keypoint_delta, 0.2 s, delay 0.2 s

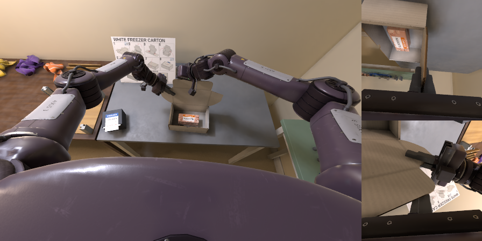R -14 522 508, -53 71 47, -85 -49 -21, 0. L -44 628 495, 74 67 -9, 10 3 99, 3. Base. Camera 809, 0 89 45, 100 0 0

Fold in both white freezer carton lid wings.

R495506459504503499497499498 L500501500500499495501500504 B500500500
